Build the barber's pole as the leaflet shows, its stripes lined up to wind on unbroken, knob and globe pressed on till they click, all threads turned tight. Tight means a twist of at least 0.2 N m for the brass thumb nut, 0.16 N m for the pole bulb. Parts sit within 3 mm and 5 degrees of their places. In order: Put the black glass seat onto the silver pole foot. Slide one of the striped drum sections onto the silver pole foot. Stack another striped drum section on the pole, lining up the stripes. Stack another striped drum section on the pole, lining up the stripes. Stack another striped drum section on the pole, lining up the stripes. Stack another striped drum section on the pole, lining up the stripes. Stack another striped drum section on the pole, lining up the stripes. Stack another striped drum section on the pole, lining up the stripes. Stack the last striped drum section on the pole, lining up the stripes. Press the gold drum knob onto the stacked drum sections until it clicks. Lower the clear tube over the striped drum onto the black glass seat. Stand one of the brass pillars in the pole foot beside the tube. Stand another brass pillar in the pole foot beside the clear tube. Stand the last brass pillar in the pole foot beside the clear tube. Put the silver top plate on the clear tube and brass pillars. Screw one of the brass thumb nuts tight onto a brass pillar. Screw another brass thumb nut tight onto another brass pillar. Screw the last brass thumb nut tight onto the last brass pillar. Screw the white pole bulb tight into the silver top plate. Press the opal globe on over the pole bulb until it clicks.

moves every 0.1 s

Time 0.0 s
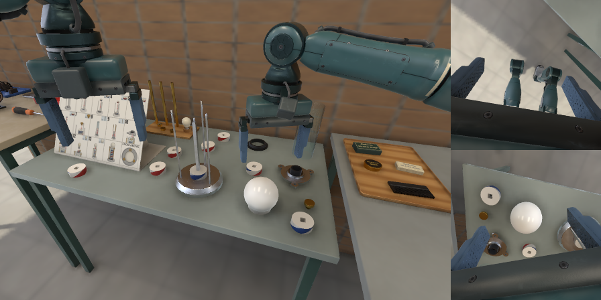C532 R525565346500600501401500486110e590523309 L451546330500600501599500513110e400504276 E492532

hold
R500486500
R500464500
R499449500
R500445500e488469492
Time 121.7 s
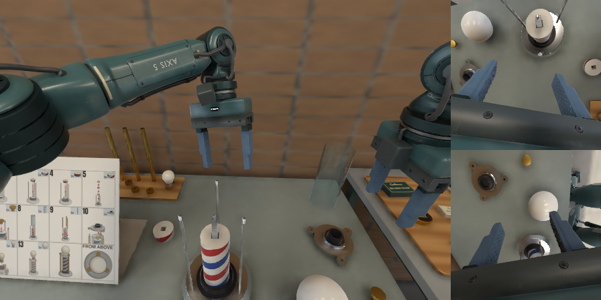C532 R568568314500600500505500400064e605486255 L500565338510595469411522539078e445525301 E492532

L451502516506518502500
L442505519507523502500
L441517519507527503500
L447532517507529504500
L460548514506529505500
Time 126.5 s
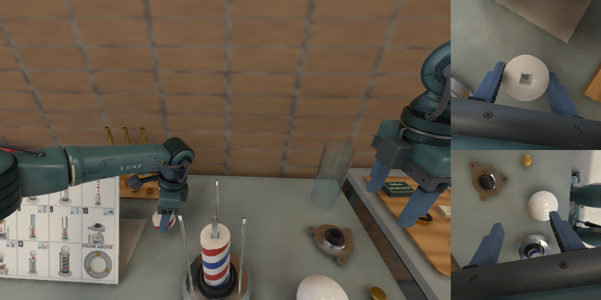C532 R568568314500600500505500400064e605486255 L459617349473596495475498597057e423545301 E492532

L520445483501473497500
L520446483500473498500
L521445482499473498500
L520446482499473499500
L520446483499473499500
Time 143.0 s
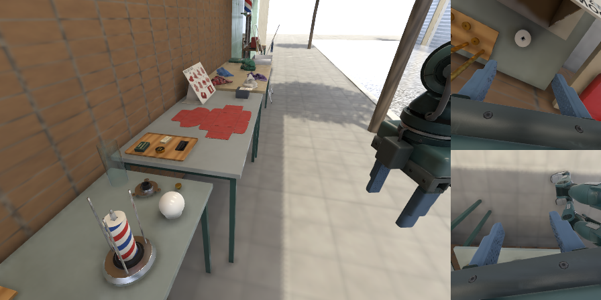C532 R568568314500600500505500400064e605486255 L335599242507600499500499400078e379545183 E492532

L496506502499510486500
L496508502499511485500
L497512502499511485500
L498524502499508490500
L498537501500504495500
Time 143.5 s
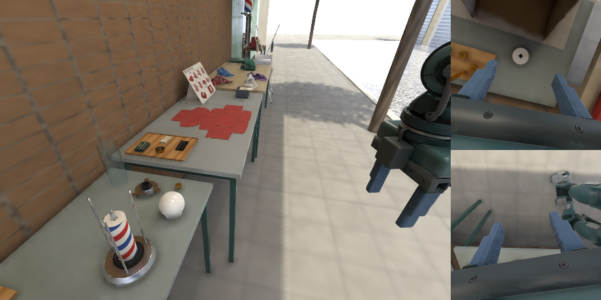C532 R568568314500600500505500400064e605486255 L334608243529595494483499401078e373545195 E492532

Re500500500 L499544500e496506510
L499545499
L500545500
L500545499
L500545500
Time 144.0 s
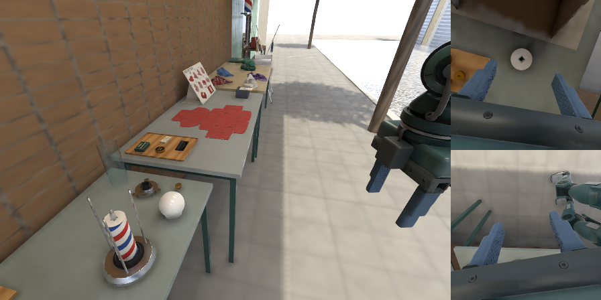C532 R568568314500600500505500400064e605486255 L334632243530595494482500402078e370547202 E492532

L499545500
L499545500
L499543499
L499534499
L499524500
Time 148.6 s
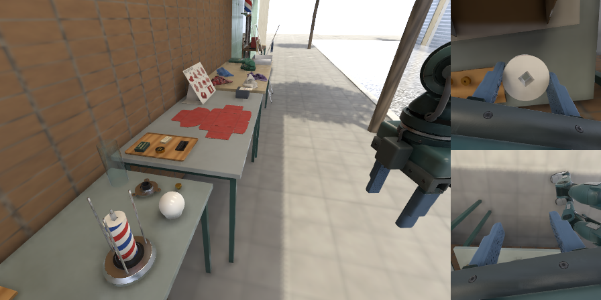C532 R568568314500600500505500400064e605486255 L336624244518598494441506419057e371539199 E492532

L504436505503526503500e511489477
L512441515502528503500
L521448526502531504500
L531463538502531503500
L538479546501529503500
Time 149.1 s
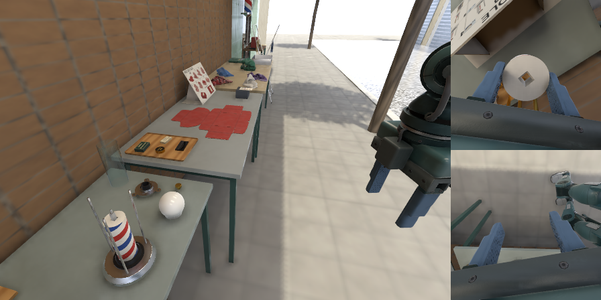C532 R568568314500600500505500400064e605486255 L346598256507599492409503460057e374535192 E492532

L541492550500526503500
L541498550500524502500
L541500550500524502500
L542501551499524502500
L542501551499523503500
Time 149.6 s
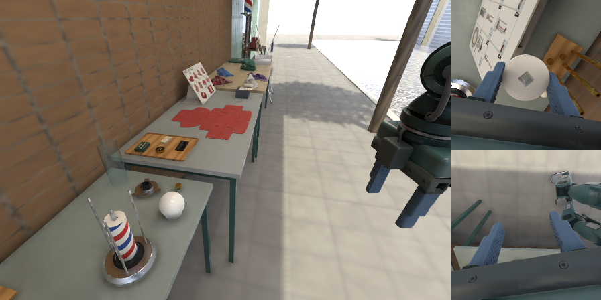C532 R568568314500600500505500400064e605486255 L367597283497599490400497504057e368541211 E492532

L542501551498523503500
L541500550498523502500
L541499550498523502500e504516563
L542500551497523502500e510511565
L541499551497523503500
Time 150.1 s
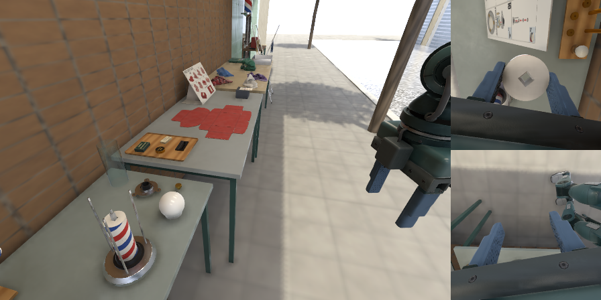C532 R568568314500600500505500400064e605486255 L389597310487598488411494544057e368551243 E492532

L541500551496523503500
L542500551496523502500e528495563
L542501550496523502500e532481559
L541499550496523503500e537476555
L541499551495523503500e545484554
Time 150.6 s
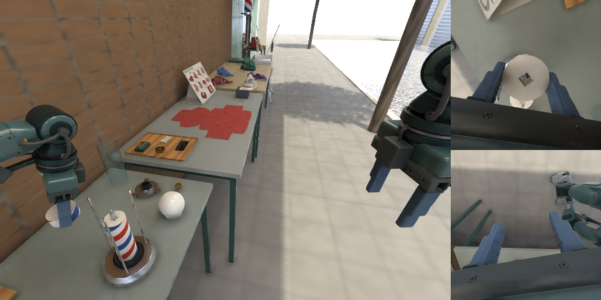C532 R568568314500600500505500400064e605486255 L411596336477596487437495578057e384547276 E492532

L540499549495521502500e551491549
L533501540496517501500
L522501527497512501500
L510500513499506500500
L503500505500502500500
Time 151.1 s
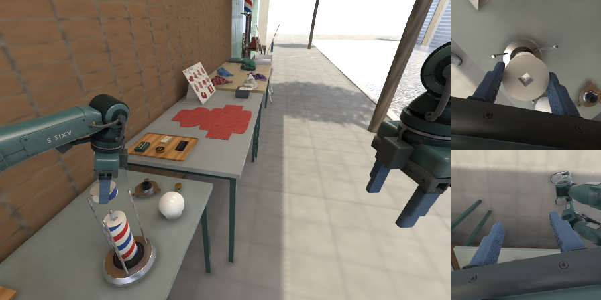C532 R568568314500600500505500400064e605486255 L424596352472595487457500590057e404544293 E492532

L500500501
hold
L499502500
L497510501500501499500
L495520502500502499500
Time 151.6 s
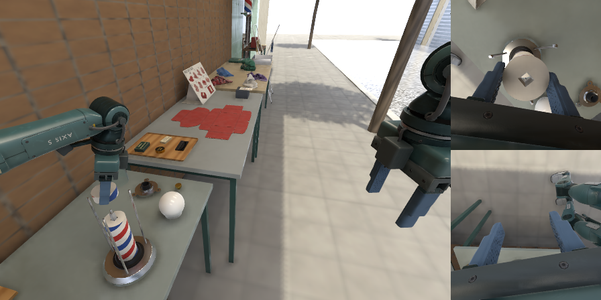C532 R568568314500600500505500400064e605486255 L423599352472595487458500591057e404545293 E492532

L495533501
L498539500
L500532500
L501520500
L500514500
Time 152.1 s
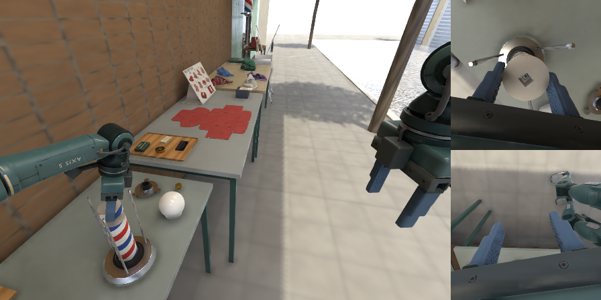C532 R568568314500600500505500400064e605486255 L422614352472595487458500591057e404552293 E492532

L500512500
L500509500
L500507500
hold
hold
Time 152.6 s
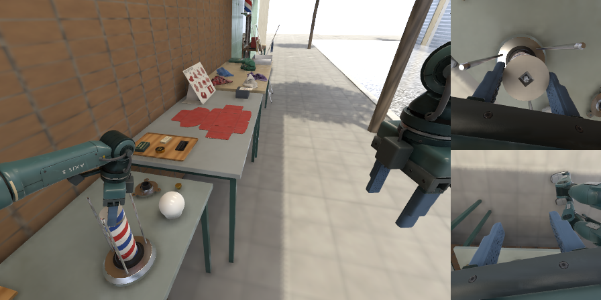C532 R568568314500600500505500400064e605486255 L422618352472595487458500591057e405554293 E492532

hold
L500503500
L500506500500500501500
L500505500
hold
hold
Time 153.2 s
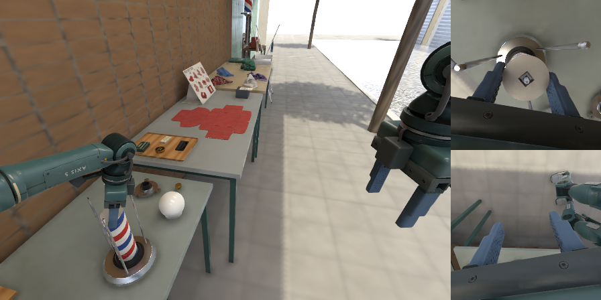C532 R568568314500600500505500400064e605486255 L422620352471595487458500591057e405555293 E492532

L500500500500500500507
hold
hold
hold
L500497500
L500480500
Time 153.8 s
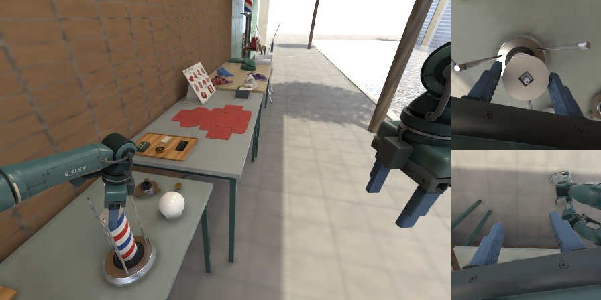C532 R568568314500600500505500400064e605486255 L422620352471595487458500591064e405555293 E492532

L500462500
L500453500
L500456500
L500472500
hold
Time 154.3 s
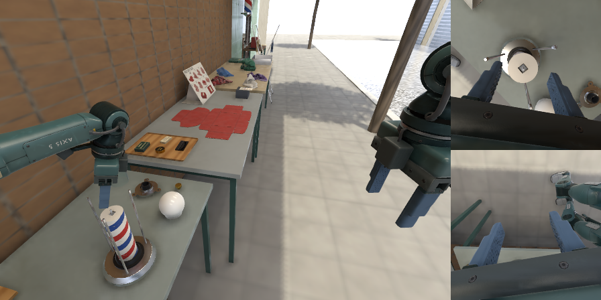C532 R568568314500600500505500400064e605486255 L422600352472595488458499591064e403546293 E492532

L499500500500500500500
hold
L505500500500500499497
L529500499502500496496
L555501498504499493500
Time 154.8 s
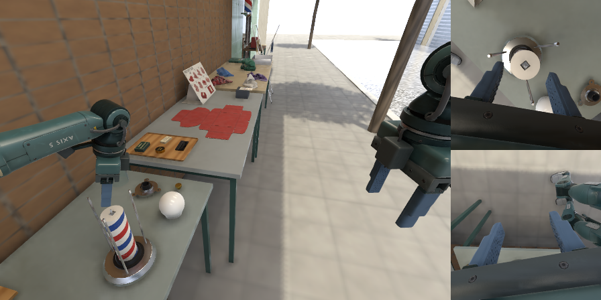C532 R568568314500600500505500400064e606486255 L427600352474596489458499591060e404546293 E492532

L569501497504499491497
L566500497504499491500
L542500497503500493497
L515500498501500497500
L500500500500500499497
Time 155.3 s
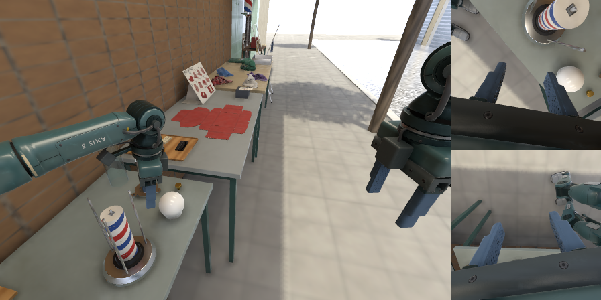C532 R568568314500600500505500400064e605486255 L452600351486599494457499590054e411548297 E492532

hold
hold
B501498501
B503496504
B506493507
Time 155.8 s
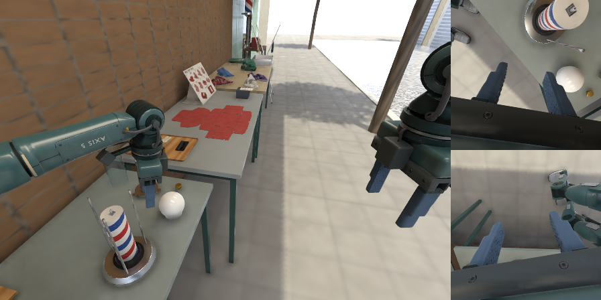C532 R568568314500600500505500400064e605486255 L452600351486599494457499590051e411548297 E492532

B509490510
B511487513
B514484516
B516482518
B518479521
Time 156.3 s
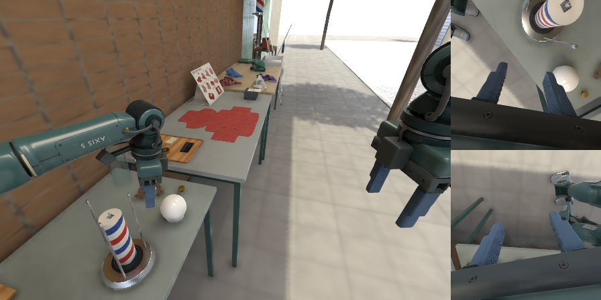C532 R568568314500600500505500400064e605486255 L452600351486599494457499591051e411548297 E492532

B520477523
B522475525
B524473527
B526471530
B527469532
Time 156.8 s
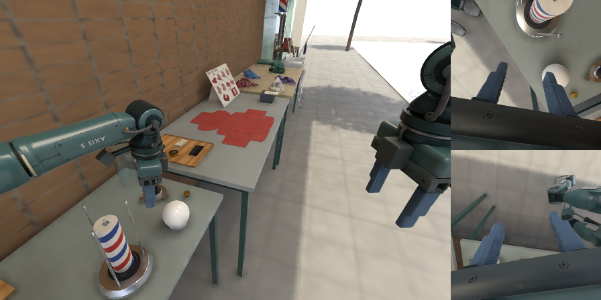C532 R568568314500600500505500400064e605486255 L452600351486599494457499590051e411548297 E492532

B529467534
B531465535
B532464536
B533463537
B534462539
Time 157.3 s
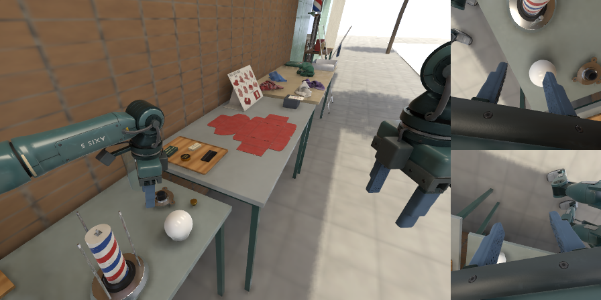C532 R568568314500600500505500400064e605486255 L452600351486599494457499591051e411548297 E492532

B534462539
B535461540
B536461540
B535461540
B535461540
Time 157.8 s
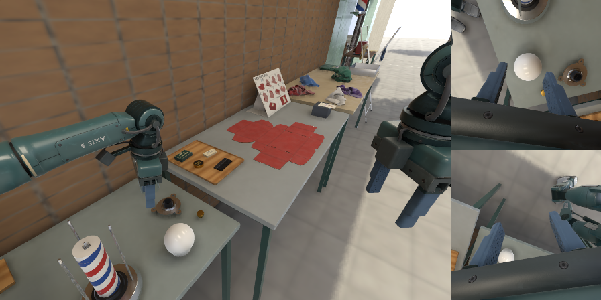C532 R568568314500600500505500400064e605486255 L452600351486599494457499591051e411548297 E492532

L500500500 B535461540
B535461540
B534462539
B533463537
B532465536
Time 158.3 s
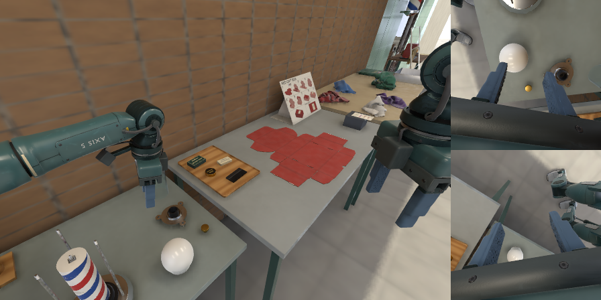C532 R568568314500600500505500400064e605486255 L452600351486599494457499591051e411548297 E492532

B531466535
B529467533
B527468532
B526471530
B524473528
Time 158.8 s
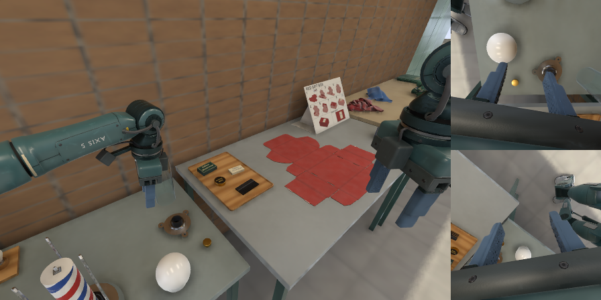C532 R568568314500600500505500400064e605486255 L452600351486599494457499590051e411548297 E492532

B522475525
B520476523
B518479521
B516482519
B513485516
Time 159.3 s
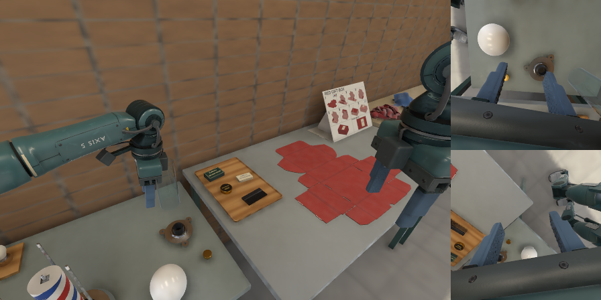C532 R568568314500600500505500400064e605486255 L452600351486599494457500590051e411548297 E492532

B511487513
B509490510
B506493507
B503496504
hold
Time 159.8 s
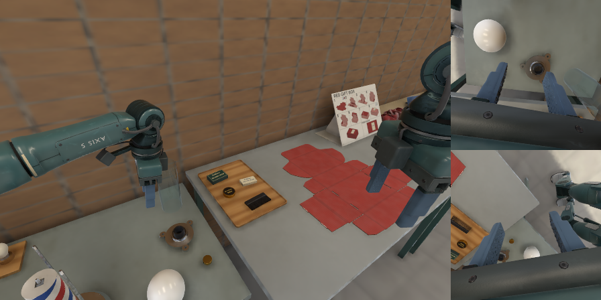C532 R568568314500600500505500400064e605486255 L452600351486599494457500590051e411548296 E492532

hold
hold
hold
L507512500500500499500
L515525499501500498500
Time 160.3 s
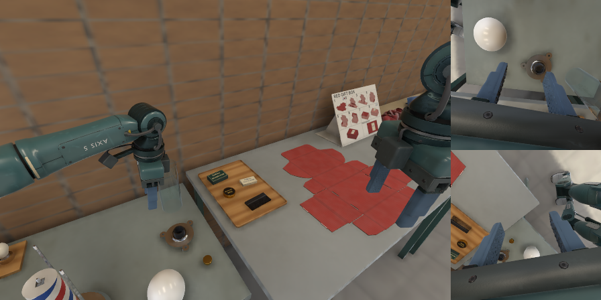C532 R568568314500600500505500400064e605486255 L454603351487599494457500590051e412549297 E492532

L523539498501500497500
L529547498502500497500
L531552498502500496500
L531552499502500496500
L531551499502500496500
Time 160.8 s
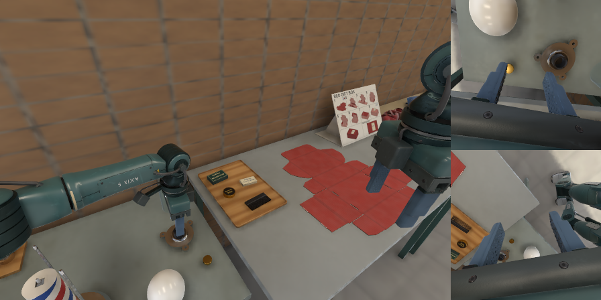C532 R568568314500600500505500400064e605486255 L469628350493600497457500590051e420561298 E492532

L532551498502500496500
L531551498502500496500
L530549499502500496500
L524539499
L517527499501500498500
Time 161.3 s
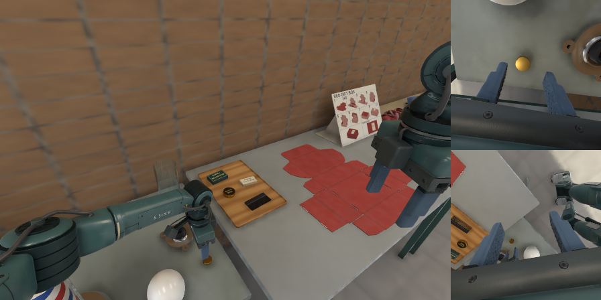C532 R568568314500600500505500400064e605486255 L483652349499600499457500590051e434575297 E492532

L508513500
L502505500501500499500
hold
L500500500
L501502500500500500497
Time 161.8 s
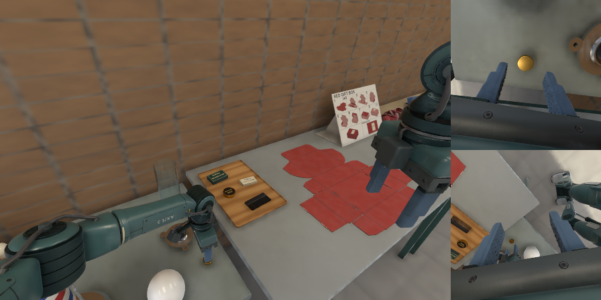C532 R568568314500600500505500400064e605486255 L485655350500600500457500590051e436577297 E492532

L503511503
L506521505500500500495
L505526503
L502526501500500500496
L499525500
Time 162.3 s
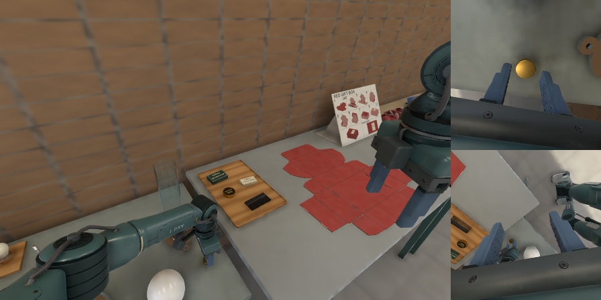C532 R568568314500600500505500400064e605486255 L486666351500600500457500590041e445581295 E492532

L500522500
L500514500
hold
hold
L500500500500500500479
hold
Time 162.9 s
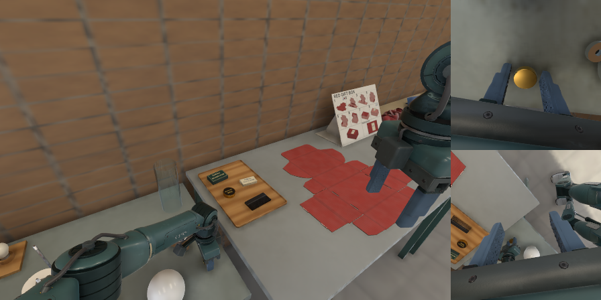C532 R568568314500600500505500400064e605486255 L486671351500600500457500590041e451584293 E492532

hold
hold
hold
hold
hold
hold
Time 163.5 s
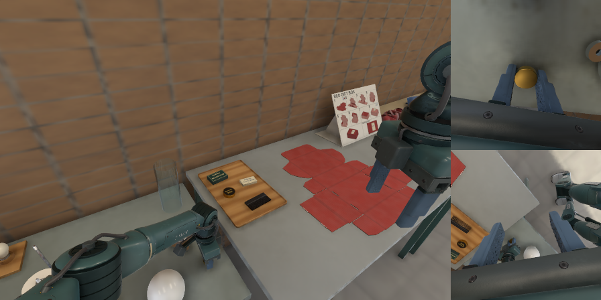C532 R568568314500600500505500400064e605486255 L486671351500600500457500590028e451584293 E492532

hold
hold
L500489500
L498477499
L489466495
L480460489
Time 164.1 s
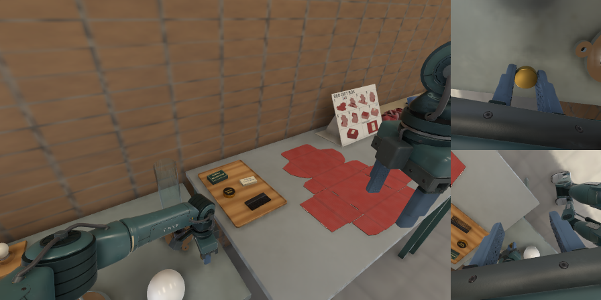C532 R568568314500600500505500400064e605486255 L484661349500600500457500590028e441580295 E492532

L472455485499499500500
L467450482499498500500
L464448480
L463447479499499500500
L463446479499499500500
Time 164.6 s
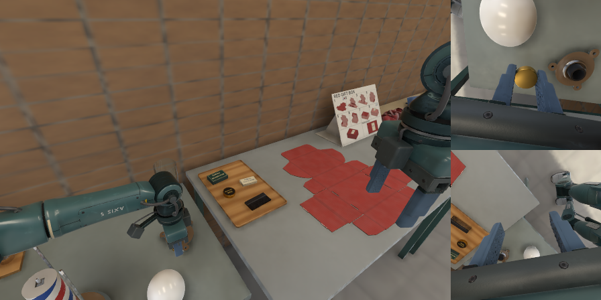C532 R568568314500600500505500400064e605486255 L466634339500600501455500590028e411567293 E492532

L463446480499499500500
L462446480499499500500
L462446480499498500500
L461449479
L457453477499499500500
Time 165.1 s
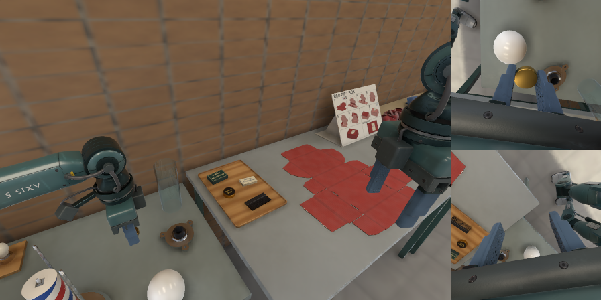C532 R568568314500600500505500400064e605486255 L445606328500600500453500588028e390554281 E492532

L452462474499499500500
L447472471
L443483469500499500500
L441493468500498500500
L448498472
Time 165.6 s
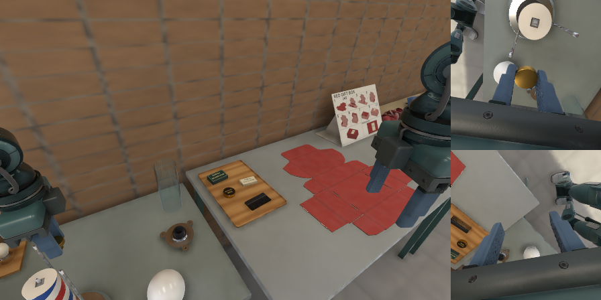C532 R568568314500600500505500400064e605486255 L417596312500600501451499587028e372548256 E492532

L460500478
L476500487
L490500495
hold
hold
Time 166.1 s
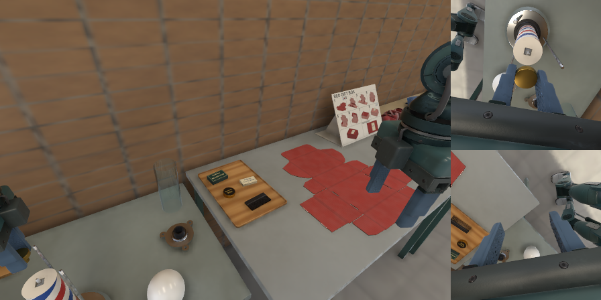C532 R568568314500600500505500400064e605486255 L408596308500600500451500587028e368547244 E492532

hold
L497514500500499501500
L495527501
L496534500
L498532500
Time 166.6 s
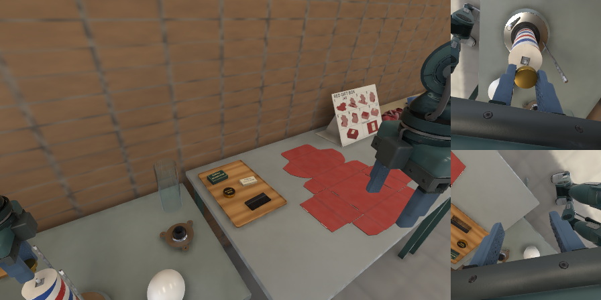C532 R568568314500600500505500400064e605486255 L407607308499600500450500587028e368550244 E492532

L500520500
hold
L500500500
hold
L500500500
L500501500
L500502500
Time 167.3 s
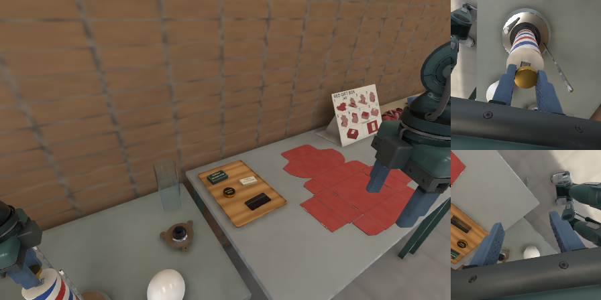C532 R568568314500600500505500400064e605486255 L406610308499600500450499587028e368551243 E492532

L500504500
L500506500
L500506500
L500506500
L500506500
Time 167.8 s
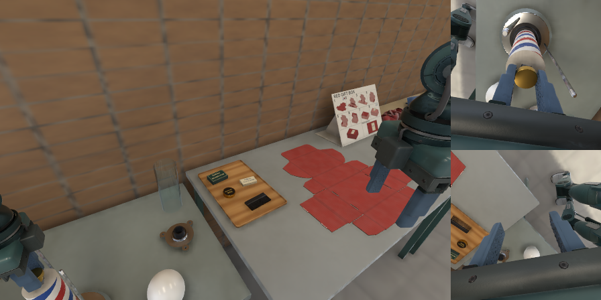C532 R568568314500600500505500400064e605486255 L406613308499600500450499587028e368552244 E492532

L500506500
L500506500
L500508500
L499511500
L499513500
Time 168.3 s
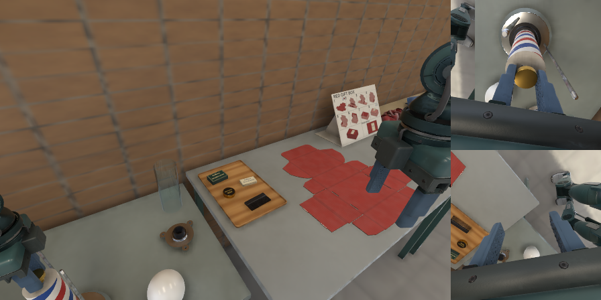C532 R568568314500600500505500400064e605486255 L406614308499600501450499587028e368552244 E492532

L499515500
L499517500
L499502502
L499501501
hold
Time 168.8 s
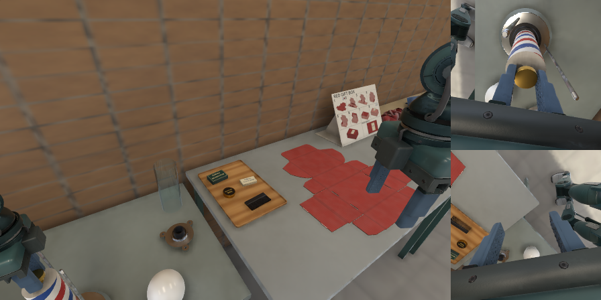C532 R568568314500600500505500400064e605486255 L407614308499600501450499587028e368552243 E492532

hold
hold
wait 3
L500500500
L500499500
L500498500
